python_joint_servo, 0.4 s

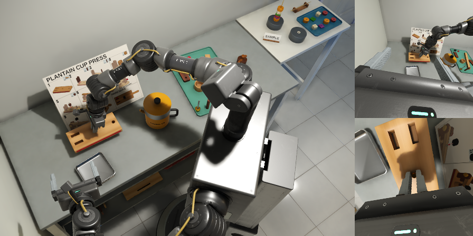R joints 79 17 -108 64 -53 -2 -86, 643 -149 84, 17 17 -97, 70 -71 0, 13. L joints 53 61 -26 139 -57 -10 -78, 494 200 467, 60 -72 -34, -78 -63 -5, 110. Torso joints 887. Base. Camera 119 506 1435, 10 -52 -85, -96 -27 5
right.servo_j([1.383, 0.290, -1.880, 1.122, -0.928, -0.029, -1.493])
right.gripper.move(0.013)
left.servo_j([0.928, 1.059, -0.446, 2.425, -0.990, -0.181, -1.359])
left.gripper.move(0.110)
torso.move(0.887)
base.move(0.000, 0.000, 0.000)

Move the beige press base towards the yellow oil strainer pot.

right.servo_j([1.387, 0.390, -1.794, 1.454, -1.058, -0.248, -1.073])
right.gripper.move(0.000)
left.servo_j([0.925, 1.061, -0.444, 2.425, -0.988, -0.180, -1.360])
